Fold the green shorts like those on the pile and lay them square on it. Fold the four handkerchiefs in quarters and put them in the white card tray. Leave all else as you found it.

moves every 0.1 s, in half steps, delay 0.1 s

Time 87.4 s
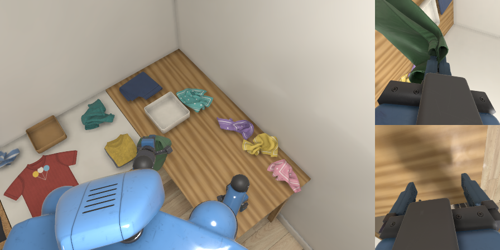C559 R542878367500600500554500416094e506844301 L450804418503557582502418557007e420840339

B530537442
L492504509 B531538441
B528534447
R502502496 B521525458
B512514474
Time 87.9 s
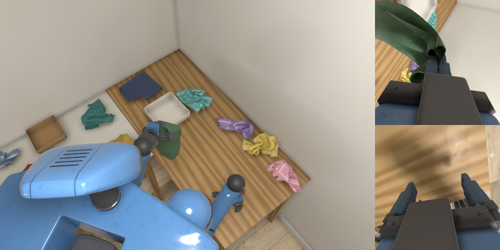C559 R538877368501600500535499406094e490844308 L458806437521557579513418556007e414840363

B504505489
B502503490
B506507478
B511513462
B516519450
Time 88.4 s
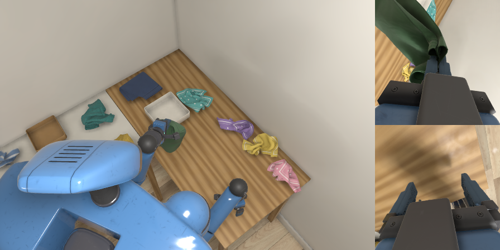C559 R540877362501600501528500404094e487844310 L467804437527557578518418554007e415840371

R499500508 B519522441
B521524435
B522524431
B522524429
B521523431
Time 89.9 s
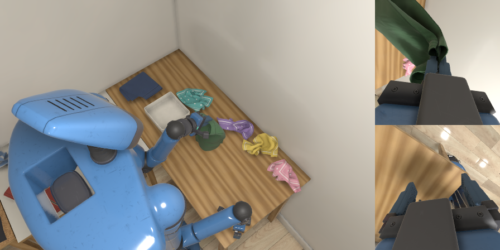C559 R542877338501600500479500402094e469844316 L512805439560557556541418539007e436840404

hold
hold
hold
hold
hold
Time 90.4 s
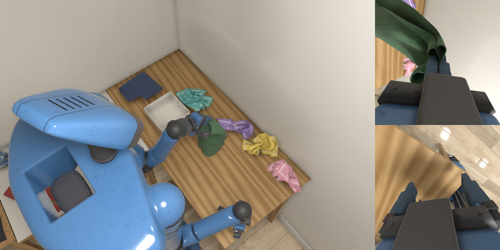C559 R542878339501600500479500402094e469844316 L512805439560557556541418539007e436840404

hold
hold
hold
hold
hold
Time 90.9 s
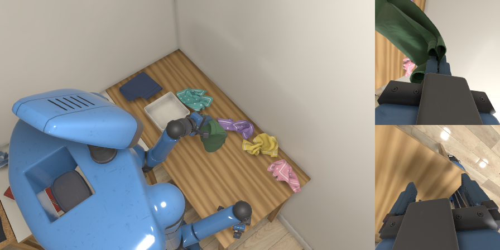C559 R542877339501600500479500402094e469844316 L512805440560557556541418539007e436840404

hold
hold
hold
hold
hold
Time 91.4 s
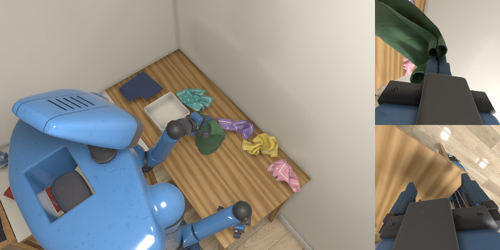C559 R542877339501600500479500402094e469844316 L512805439560557556541418539007e436840404

hold
hold
hold
hold
hold
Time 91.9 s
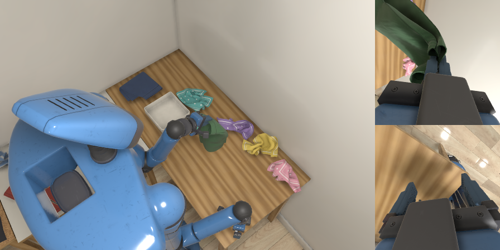C559 R542877339501600500479500402094e469844316 L512805439560557556541418539007e436840404

hold
hold
hold
hold
hold
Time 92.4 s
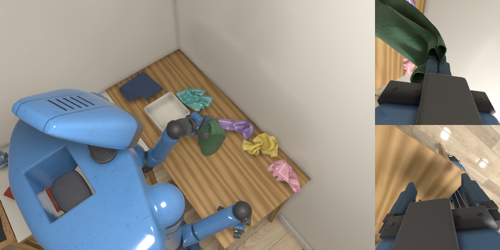C559 R542877339501600500479500402094e469844316 L512805439560557556541418539007e436840404

hold
hold
hold
hold
hold
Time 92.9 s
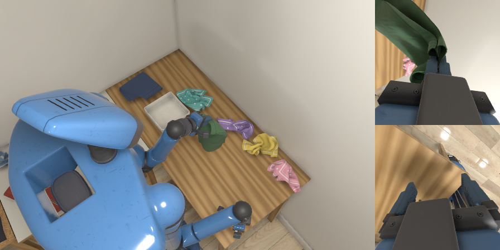C559 R542877339501600500479500402094e469844316 L512805439560557556541418539007e436840404

hold
hold
hold
hold
hold
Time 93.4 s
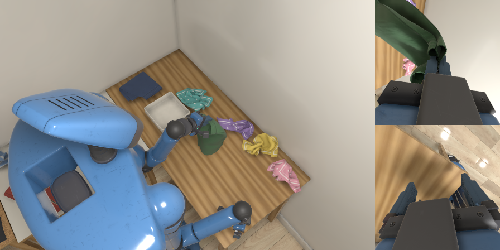C559 R542877339501600500479500402094e469844316 L512805439560557556541418539007e436840404

hold
L494496518500494500500
L488494538500488500500
L480492556500480500500
L475490574501474502500
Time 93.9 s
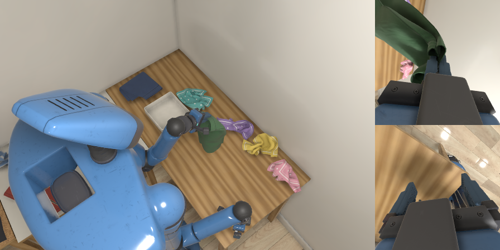C559 R542877338501600500479500402094e469844316 L510804445556557559539418542007e436840406

L473488579501472502500
L473488579502472499500
L472488578502472499500
L470488577500472500500
L469488575500472500500
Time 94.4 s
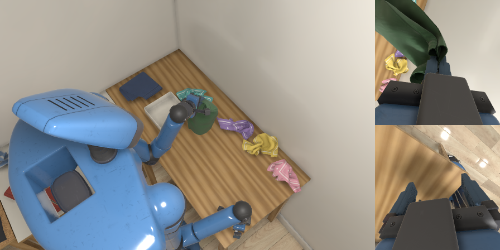C559 R542877339501600500479500402094e469844316 L503802467538557572527418551007e441837412

L466492575501470502500
L457494571501470502500
L448496564502472499500
L444496562502472499500
L443496560500472500500
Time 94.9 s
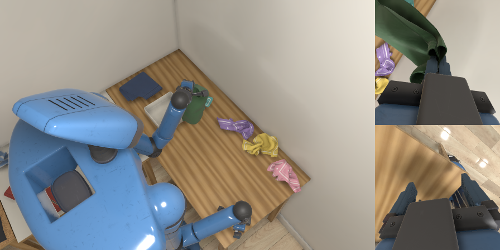C559 R542878339501600500479500402094e469844316 L491800487517557580512418556007e444835421

L443496560500472500500
L444496562500472500500
L444496562502472499500
L446496561502472499500
L445496559500472500500
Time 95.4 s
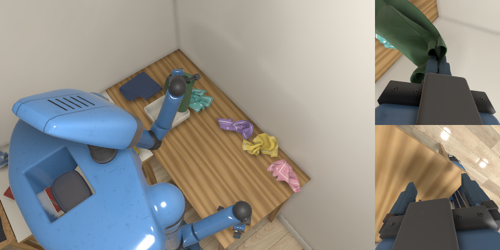C559 R542878339501600500479500402094e469844316 L475800505495557582496418557007e443833429

L445496559500472500500
L441498557500472500500
L438498552500474500500
L435500547499474498500
L432500546497472499500
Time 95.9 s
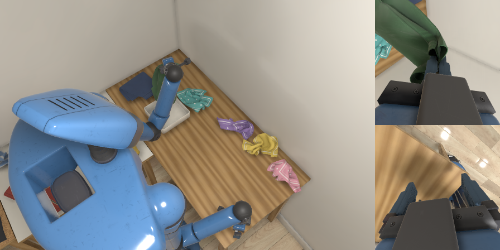C559 R542878339501600500479500402094e469844316 L459799521474558577481419555007e442829439

L432502546497472499500
L433502543497474499500
L433500543499474498500
L434502545498474497500
L440514544496476498500
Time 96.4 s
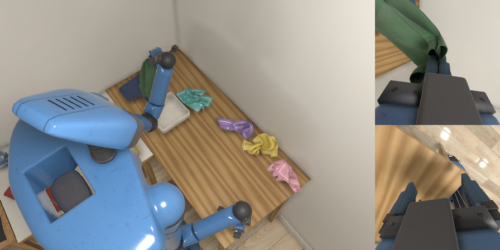C559 R542877339501600500479500402094e469844316 L440800534456561566466420550007e438825450

L449524543496480498500
L463526535496488498500
L477524523498492497500
L490512511
L498502501
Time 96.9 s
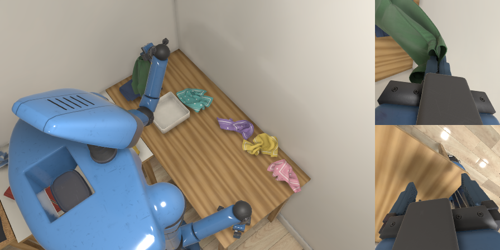C559 R542877339501600500479500402094e469844316 L429807544448564557457423547007e433822456

hold
hold
hold
hold
hold
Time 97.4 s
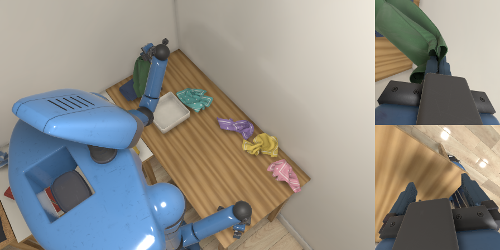C559 R542877339501600500479500402094e469844316 L429807543449564557457423547007e433822456

hold
hold
hold
hold
hold
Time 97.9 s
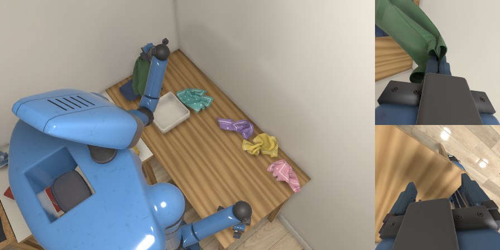C559 R542877339501600500479500402094e469844316 L429807543449564557457423547007e433822456

hold
L497506502499500498500
L496516505
L493526507497500499500
L489532509496500498500
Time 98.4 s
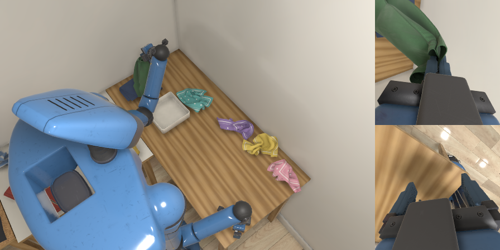C559 R542877339501600500479500402094e469844316 L428809544449565557457424548007e432823456

L490536511498500497500
L488534512498500497500
L484526517
L480522521498500497500
L477520523498500497500
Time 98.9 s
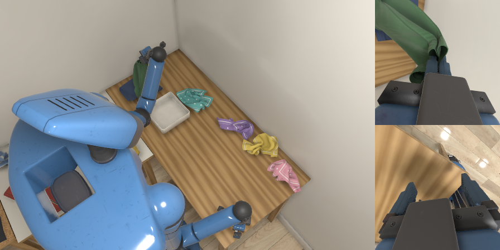C559 R542877339501600500479500402094e469844316 L425818548451567555455426550007e429824455

L475520525496500498500
L478520525
L480522524499500498500
L480522521499500498500
L480522521499500498500
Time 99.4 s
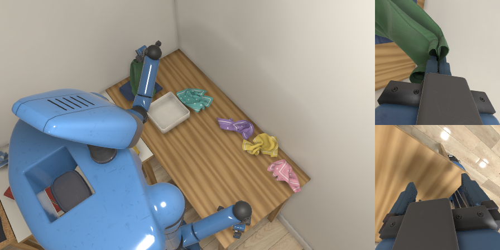C559 R542877339501600500479500402094e469844316 L418825555452570553453428552007e425823458

L480524521499500498500
L479524522499500498500
L479524522499500498500
L480522521499500498500
L484518517499500498500
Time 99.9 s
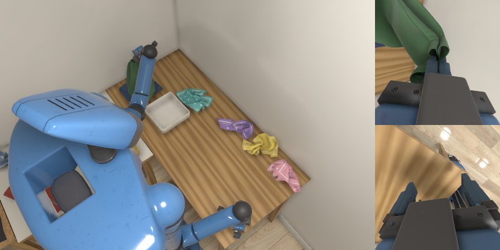C559 R542877339501600500479500402094e469844316 L412832562453571552452430553007e422822460

L490512511
L494504506
L498498501
hold
hold
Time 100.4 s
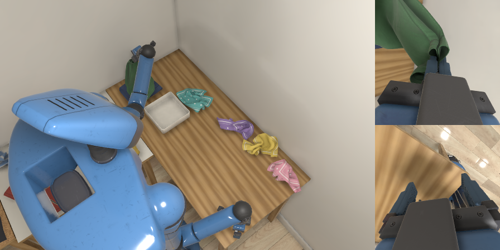C559 R542877339501600500479500402094e469844316 L410834564453572552452430553007e421822461

hold
hold
hold
L499498498
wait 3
L496498505
L488498512
L484498519
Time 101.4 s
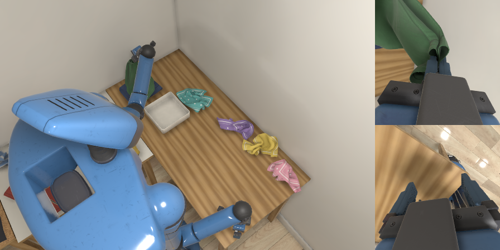C559 R542877339501600500479500402094e469844316 L410834564453572552452430553007e421822462

L480500524
L479500527
L479498527
L479498527
L481500526
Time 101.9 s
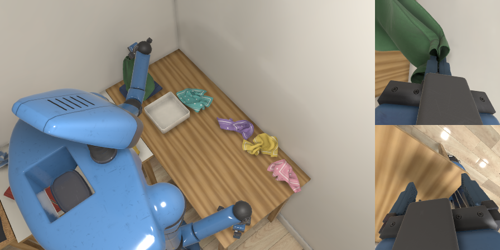C559 R542877339501600500479500402094e469844316 L405834571453572551452430553007e418818466

L484510519498500497500
L488520514495500496500
L490530511495500496500
L493530507497500495500
L494524506497500495500
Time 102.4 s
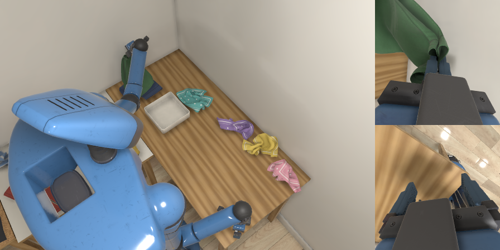C559 R542877339501600500479500402094e469844316 L400838576455574549450433555007e416814470

L496516505495502496500
L498508501
L499502498500500500500
hold
hold
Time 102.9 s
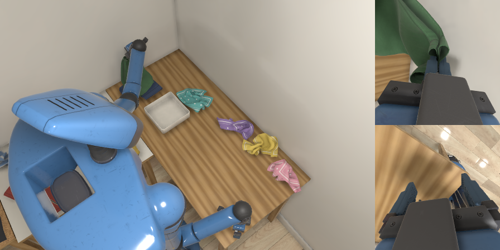C559 R542877339501600500479500402094e469844316 L399843577457577548449436557007e415813471

hold
L506488491
L513476483501502502500
L519462474505506504500
L522450468506506506500
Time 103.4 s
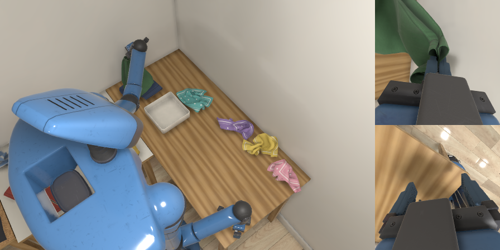C559 R542877339501600500479500402094e469844316 L401839575457576549450435557007e416814470

L525448464506506506500
L526448466506506506500
L524452462505506504500
L523456458504508502500
L524458455504510502500
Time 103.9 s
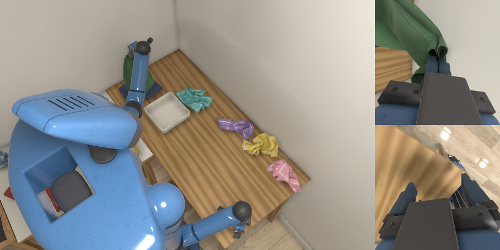C559 R542877339501600500479500402094e469844316 L408825565457571556457429556007e419821463

L523460453504510502500
L524462450504508502500
L523462449502508503500
L523464449502510503500
L521468450504510502500
